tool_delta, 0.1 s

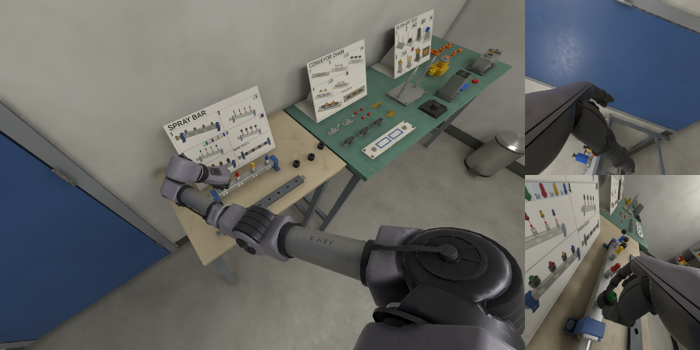R -161 715 437, 0 100 0, 89 0 46, 13, tips 14 27 124, 22 66 125, 5 45 62, -12 43 56, -28 40 51. L -500 726 -164, -66 72 -18, 66 45 -61, 96, tips 15 12 123, 26 -105 124, 5 -106 125, -16 -106 122, -40 -102 103. Base. Head -53 56. Camera 1655, 0 83 56, 100 0 0

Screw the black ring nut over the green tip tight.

R500500499499500493487t502506498i499494498m500500500r500500500l500500500 L500500500 B500500500
